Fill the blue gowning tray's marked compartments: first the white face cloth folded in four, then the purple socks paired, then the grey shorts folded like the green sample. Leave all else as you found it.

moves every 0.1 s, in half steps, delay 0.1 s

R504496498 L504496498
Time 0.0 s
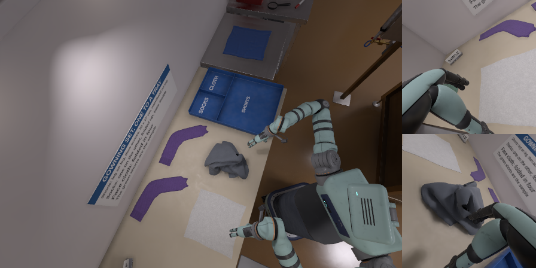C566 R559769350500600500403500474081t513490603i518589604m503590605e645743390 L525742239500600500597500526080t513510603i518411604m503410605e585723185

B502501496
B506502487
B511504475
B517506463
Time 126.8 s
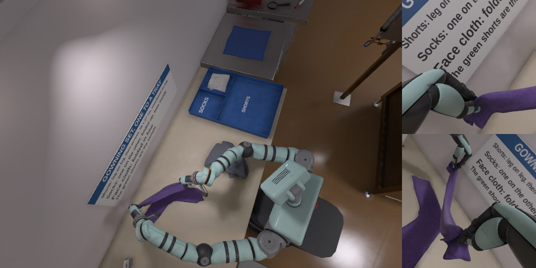C566 R456763293480598502402480507000t509539603i516529600m503546607e540753335 L391763262476595519574531441000t513469605i518457606m503460605e482753210

R511512486 L513512485496502497500
R512518488 L511518486496500497500
R510522488499500498500 L511520490
R508526489 L511526490498500496500
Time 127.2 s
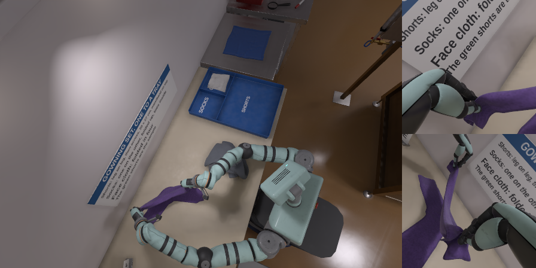C566 R457767290482598502402482507000t509539603i516529600m503546607e540756334 L393767259478596517575528440000t513469605i518457606m503460605e483755206

R508530489499500498500 L510530488
R509536491 L509534491498500496500
R508540494499500498500 L507538492
R506542495500500496500 L508540494496500497500
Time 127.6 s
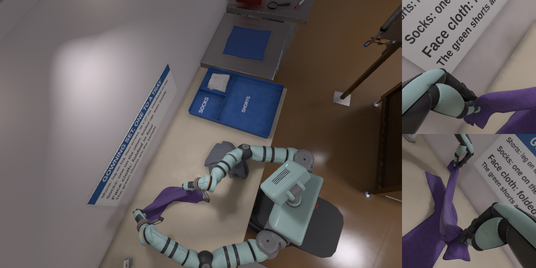C566 R458775288484599501402483507000t509539603i516529600m503546607e539761335 L394775257480597516575526439000t513469605i518457606m503460605e483759202

R506544495 L508544494
R506544495 L505544496499500498500
R505542497499500498500 L505542497498500496500
R504534500e501516502 L504534500
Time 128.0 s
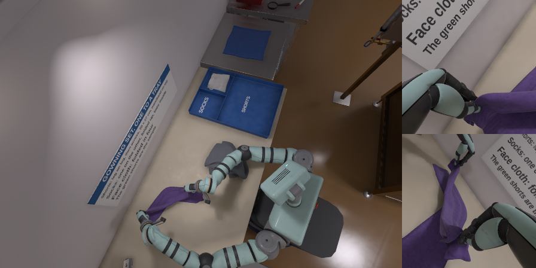C566 R459786286486599501401485507000t509539603i516529600m503546607e540767335 L395786255482597515576524439000t513469605i518457606m503460605e484763200

R504524500 L504524500
R504512500 L504510500
L504498500
hold
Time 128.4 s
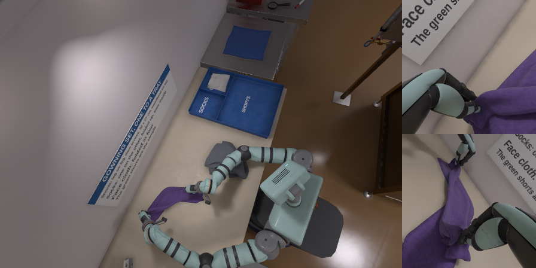C566 R459791286486599501401486507000t509539603i516529600m503546607e540769336 L395791255482597514576523439000t513469605i518457606m503460605e484765200

hold
hold
R504498500499500498500 L504498498497500499500
R505500497500500496500 L505500497496500497500
R508504494500500496500 L506502495496500495500
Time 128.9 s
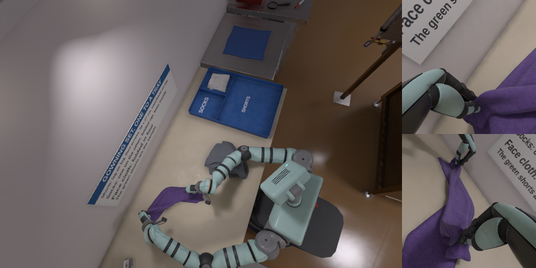C566 R459791286488599501401488507000t509539603i516529600m503546607e540768335 L395791255484598513576521439000t513469605i518457606m503460605e483765201

R510506493500500496500 L505504493495500494500
R510506493499500494500 L507506492495500494500
R509506491498498492500 L507508492494500492500
R510508488498498492500 L507508492494500492500
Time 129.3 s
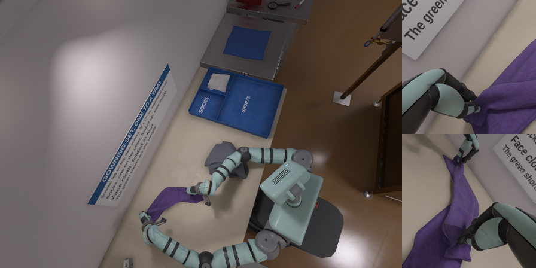C566 R460793284493600501400493507000t509539603i516529600m503546607e539769333 L395793253489599509577514438000t513469605i518457606m503460605e483765202

R513508489498500492500 L507506492494500492500
R512506492499500494500 L506504490493500495500
R510506493499500494500t509534476 L505504493493500495500
R508504494500500496500 L506504495496500495500
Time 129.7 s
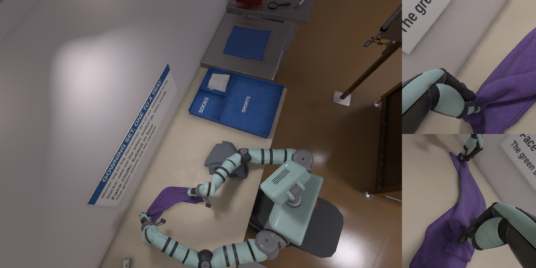C566 R462796282498600500400498507000t510543601i516530600m503546607e539769331 L396796251494600504578507437000t513469605i518457606m503460605e482764204

R506502495500500496500 L507502497498500496500
L505500497
hold
hold
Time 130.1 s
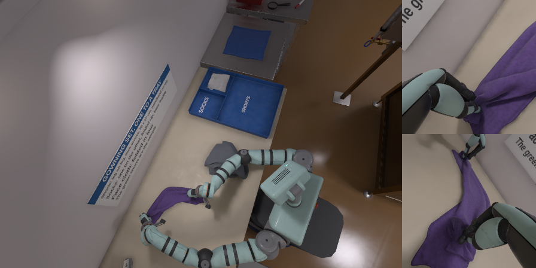C566 R463796281500600500400500507000t510543601i516530600m503546607e539769330 L396796250496600503578505437000t513469605i518457606m503460605e482764205

R504498500t509531478 Lt506456472
Rt507523485i499491494m501485491 Lt504464480i497523487m501509493
Rt504502498i501507502m501496496 L504498500t501485494i499505497m501498498
R503500501t503481503i502523505m500510498 Lt499506499i500487500m500486500
Rt503471503i501529505m499515498 Lt499515499i500482499m500484500
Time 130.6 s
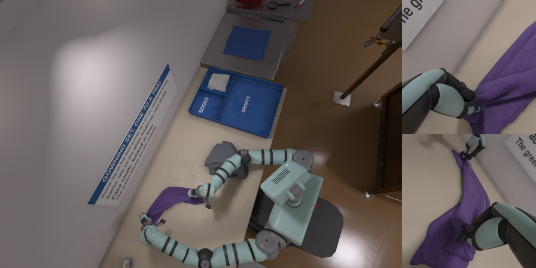C566 R463797281500600500400500507000t510543600i517534600m504549606e539769330 L396797250496600503578505437001t514468605i517454606m504454604e482764205

Rt504460503i502530505m500520498 Lt499525499i500474498m499478500
R504496500t504465500i500525502m500522498 Li500480499m500480500
Rt500487500i499518500m500518498 Lt500510500i500490500m500488500
Rt499500500i499514499m500505500 Li500498501
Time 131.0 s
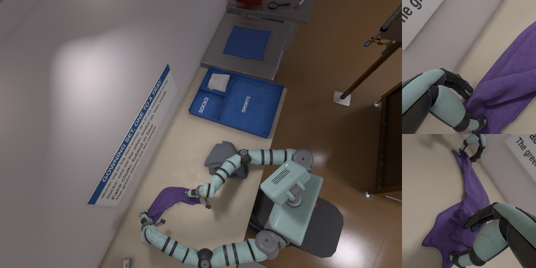C566 R463797281500600500400500507055t514504604i518567605m503574604e539769330 L396797250496600503578505437048t513491604i518429605m504431605e482764205

Rt499505501i499509499m500496501 Li500501501
Rm500493502
Rm500494501
Rt500501500i500501500m500495501
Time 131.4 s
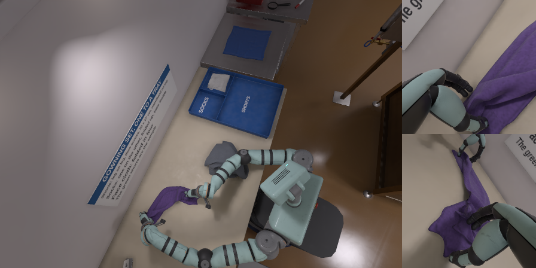C566 R463797281500600500400500507052t513508604i517575604m503571605e539769330 L396797250496600503578505437048t513491604i518430605m504430605e482764205

Ri500499501
R503492501i501498501m500498500 L504492500t500501500
R503480501501500502500i501498501m500499500 L504480500
R504468500t500498500m500502500 L505466502t500502500i500498500m500498501
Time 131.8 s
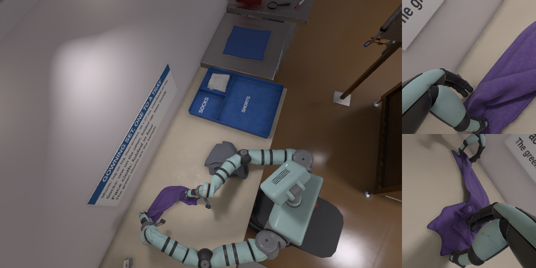C566 R463795281500600500400500507050t513509604i518573605m503568606e539768330 L396795250496600503578505437049t513492604i518430606m504430605e482764205

R506456499i500499500m500503500 L507454501
R507448501i500499500 L511448499m500499500
R509444505500498500500 L513446496
R514444511500494500500 L515446495
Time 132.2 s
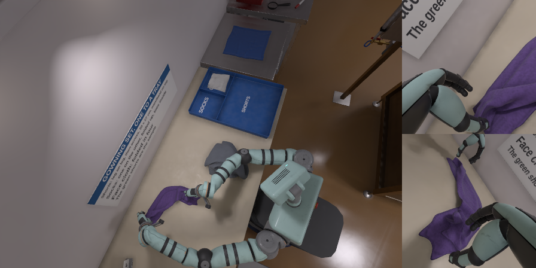C566 R463785281500600500400500506052t513507604i518572606m503571606e539763330 L397785250496600503578505437052t513493604i518428606m504429605e482759205

R521442516500494500500 L520448490
R527444523500494500500 L524450486
R531446527500494500500 L529452482
R537450535500494500500 L532456480499500498500e509480478
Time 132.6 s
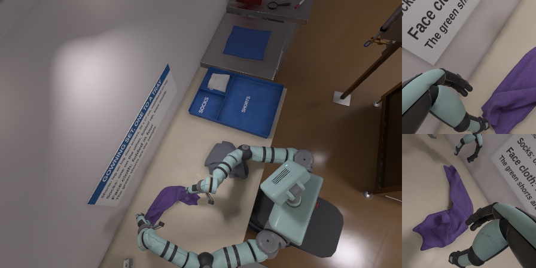C566 R468773286499600500400499501052t513507604i518572606m503571606e540758336 L402775247495600503578506437052t513493604i518428606m504429605e484755200

R542452542500494500500 L537460475e514480469
R544456545500494500500 L541464474
R544462545499496498500 L541472474
R542468544499496498500 L536476474
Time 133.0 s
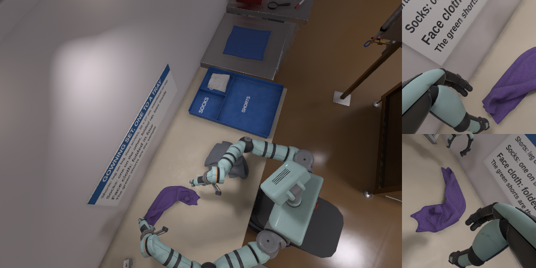C566 R477764295499600500400499497052t513507604i518572606m503571606e543756347 L409768241496600503578505437052t513493604i518428606m504429605e488751190

R536476538501496497500 L530482479
R528482526 L523488484
R516490514
L505496497
